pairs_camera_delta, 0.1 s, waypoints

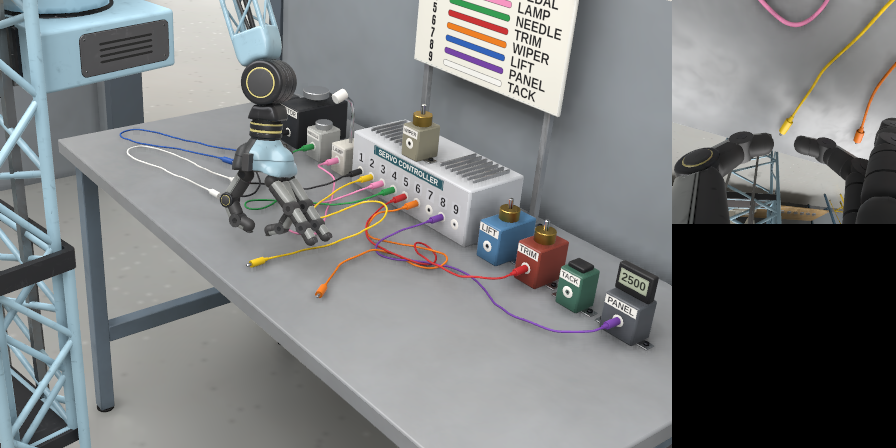R -143 15 1746, -8 98 19, 89 16 -43, 24, tips 0 -25 158, 30 123 159, 0 22 160, -30 125 157. Camera 866, 4 -89 -45

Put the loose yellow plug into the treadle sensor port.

position x=+2 y=+6 z=+1 rotation rx=-0.2 ry=+0.9 rz=+0.3 grip=+1 thumb thumb_x=+0 thumb_y=+0 thumb_z=+0 index index_x=+0 index_y=+1 index_z=-1 middle middle_x=+0 middle_y=+1 middle_z=+0
